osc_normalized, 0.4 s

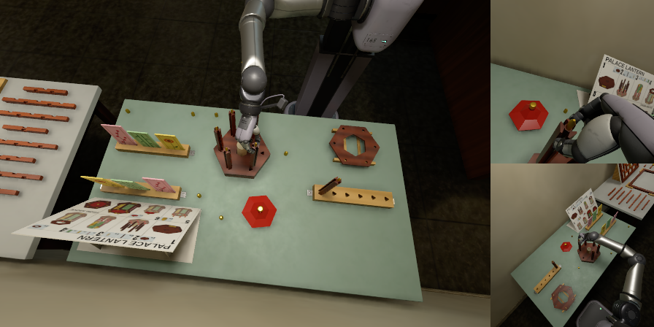R 568 -398 232, 19 33 -92, 87 -49 0, 10, tips 13 22 104, 14 51 106, 5 38 52, -8 36 46. Base. Camera 865 -401 865, -36 -3 -93, -11 99 1

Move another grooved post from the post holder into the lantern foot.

[-0.004, -0.005, -0.057, 0.000, 0.000, 0.000, 1.00, 0.006, 0.002, -0.001, 0.000, 0.000, 0.000, 0.000, 0.000, 0.000, 0.000, 0.000, 0.000, 0.000, 0.000, 0.000]
